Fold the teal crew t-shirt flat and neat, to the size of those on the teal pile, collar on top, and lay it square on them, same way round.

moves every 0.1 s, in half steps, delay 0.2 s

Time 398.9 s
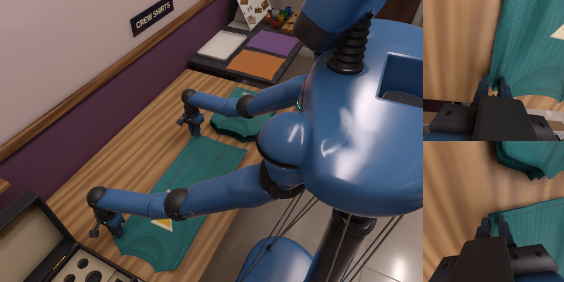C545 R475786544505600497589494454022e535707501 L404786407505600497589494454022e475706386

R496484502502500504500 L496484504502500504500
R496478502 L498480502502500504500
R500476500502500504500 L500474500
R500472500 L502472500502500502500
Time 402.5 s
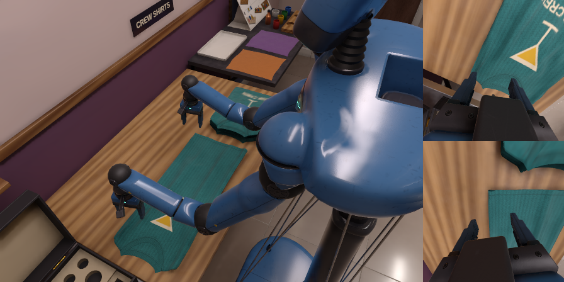C545 R473761536498600501596503473070e541717493 L424763414497600501599503485070e496724384

R490502478500484500500 L550508522502474500500
R490502476500484500500 L552508522502472498500
R490502476500482498500 L552508524500472498500
R490504476500482498500 L552508526500474498500
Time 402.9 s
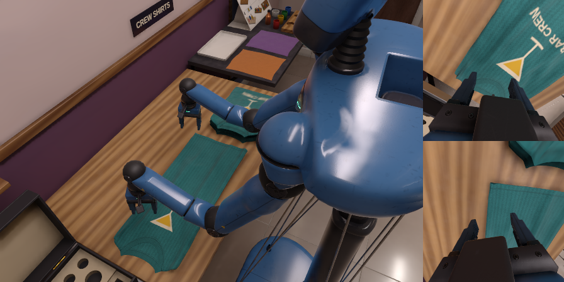C545 R471761531498600500599503485070e541717491 L434765419497600501600503505070e503728384

R490504476500482500500 L554510524500472498500
R492502476500484500500 L550510522500474498500
R494500486500490500500 L532506514500484500500
hold
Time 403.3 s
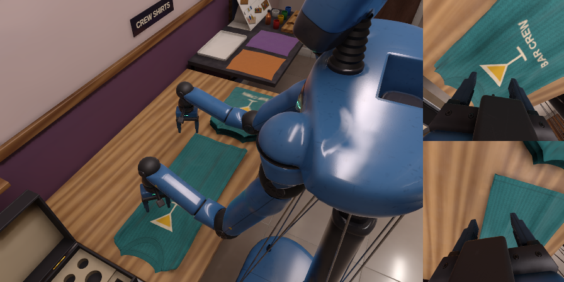C545 R469762525498600500600502498070e540718489 L446767424498600500597502526070e511732384

hold
hold
hold
R496500488500492500500 L524502510500488498500
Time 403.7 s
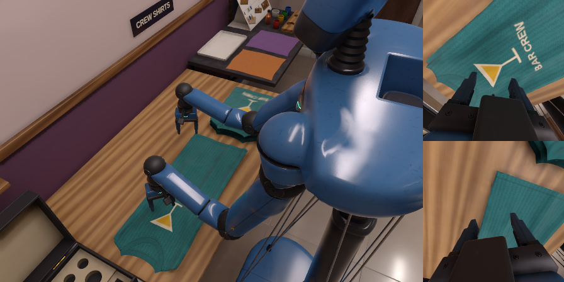C545 R468762524498600500600502501070e539718488 L449767426498600500595502531070e514733384

R492502478500484500500 L548506522500476498500
R492502474500482500500 L556508526500472500500
R492502476500482500500 L554510524502472500500
R490502476500482498500 L552510524502472500500
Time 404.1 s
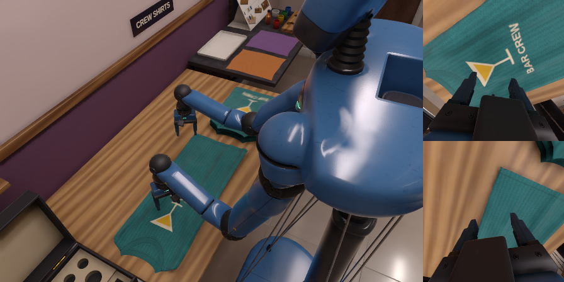C545 R467763521498600500600502509070e539718487 L455768429499600500591501542070e516733384

R490502476500484498500 L552508522500472498500
R490502478500484500500 L550508522500474498500
R490504478500484500500 L548508522500474498500
R492502478500484500500 L548508522500476500500
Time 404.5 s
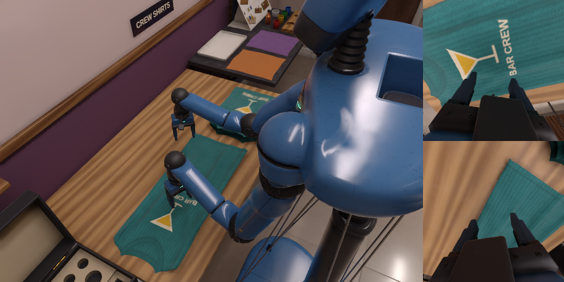C545 R465763516499600500597501522070e538718485 L467770434499600500580501560070e523735382

R492500480500486500500 L546508520500478500500
R492502480500486500500 L542506520502478498500
R492502482500486500500 L540506520502478498500
R494502482500488500500 L538508518500480500500
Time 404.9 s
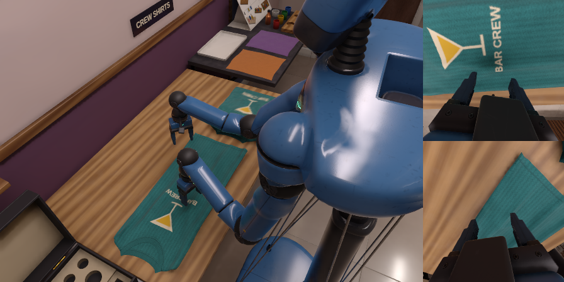C545 R463764511499600500594501534070e537718483 L477772439499600499567501574070e528736381

R494502484500488500500 L536506516500482500500
R494502484500490500500 L534504514500482498500
R494500486500490500500 L532504514500484498500
R494500488500490500500 L528504512502486500500
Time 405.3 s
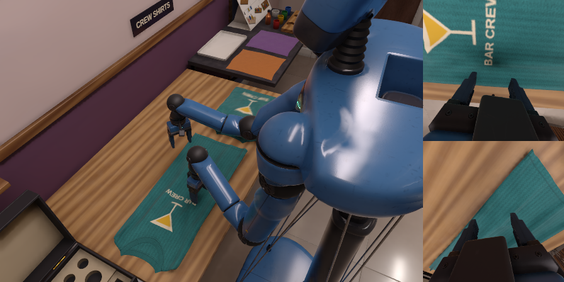C545 R461765507500600500590500543070e536718481 L486774443499600500555501584070e531737380

R494500490500492500500 L524504510502488500500
L514502506
R500500498
L500500500
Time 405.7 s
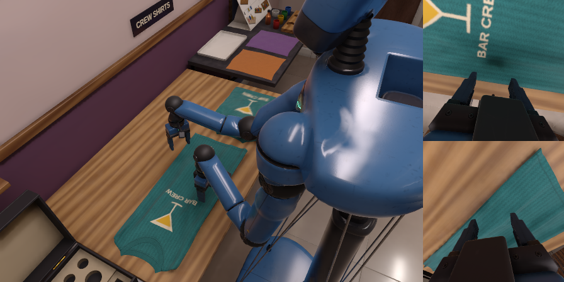C545 R460765505500600500587500548070e535717480 L491775445500600500546500589070e532737380

hold
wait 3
L500500502 B500500501
R500498502 B499499502
R500498504 L498498502 B499498503
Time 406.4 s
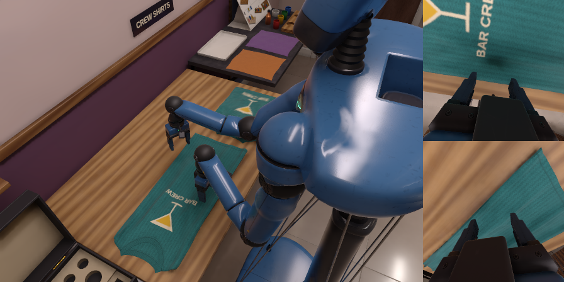C545 R460765505500600500588500548070e535717480 L491775445500600500546500589070e533737380

R502500506500502500500 L498498504500502500500 B499498504
R504500508 L498500504 B498498505
R502500508500502500500 L498500504500502500500 B497497506
R502498506500504500500 L496498504500502500500 B497496507
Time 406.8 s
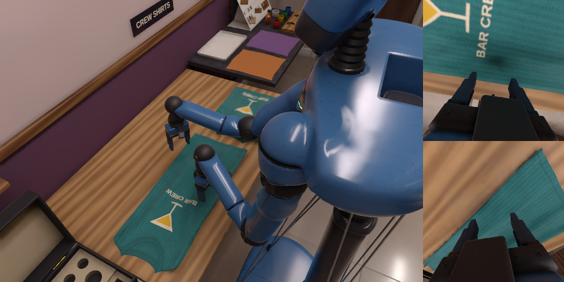C545 R460765505500600500587500549070e535717480 L491775445500600500546500589070e533737380

R504498508500504500500 L496498506500504500500 B497496508
R504500512500504500500 L496500508500504500500 B497496509
R504500512500504500500 L496500508500504500500 B497496510
R502498512500504500500 L494500508500504500500 B496495511
